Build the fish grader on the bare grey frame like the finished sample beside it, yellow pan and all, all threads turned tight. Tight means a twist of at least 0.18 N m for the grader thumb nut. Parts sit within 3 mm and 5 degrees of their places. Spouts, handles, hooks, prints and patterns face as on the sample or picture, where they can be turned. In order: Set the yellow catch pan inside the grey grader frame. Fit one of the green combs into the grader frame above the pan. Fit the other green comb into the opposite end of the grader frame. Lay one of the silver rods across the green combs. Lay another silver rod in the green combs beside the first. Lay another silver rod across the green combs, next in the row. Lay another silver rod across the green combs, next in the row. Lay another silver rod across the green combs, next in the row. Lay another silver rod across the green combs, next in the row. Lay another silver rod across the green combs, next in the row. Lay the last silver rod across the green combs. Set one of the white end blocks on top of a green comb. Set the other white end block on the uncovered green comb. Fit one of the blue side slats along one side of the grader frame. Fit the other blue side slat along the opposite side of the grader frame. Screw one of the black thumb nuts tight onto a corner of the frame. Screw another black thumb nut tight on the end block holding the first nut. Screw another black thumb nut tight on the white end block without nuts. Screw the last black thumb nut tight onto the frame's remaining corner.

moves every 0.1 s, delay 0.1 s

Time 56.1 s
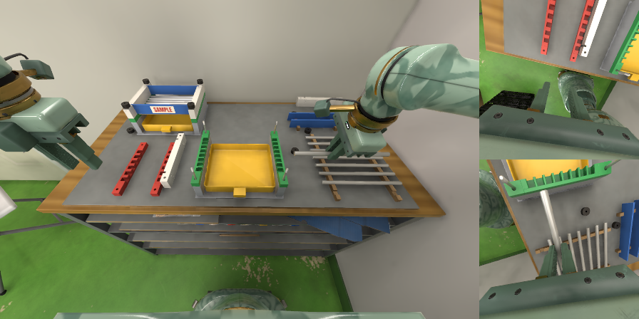C550 R553578323501597524500476597011e616528281 L424560299501600502600499501036e367520254 E500550

R450501522511499500497
R450500522511499501497
R450500521511500501497
R450500522512500501497
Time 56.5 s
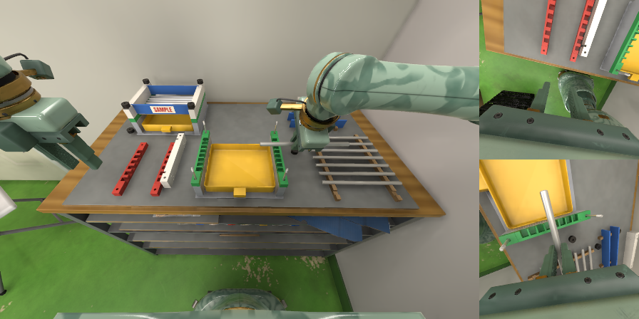C550 R531578332500592539500461592011e599527295 L424560299501600502600499501036e367519254 E500550

R449500522512500500497
R450500521511500500497
R450500521511499500497
R452501521511499500497
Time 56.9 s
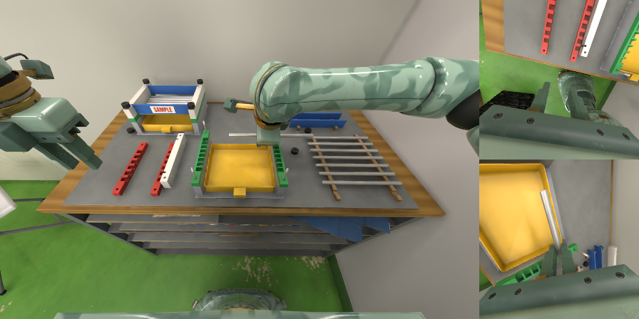C550 R509578342501584554500446584011e578528304 L424560299501600502600499501036e367520254 E500550

R460503518510500501497
R469506514508500501497
R482510508505500500497
R493513503502500500497
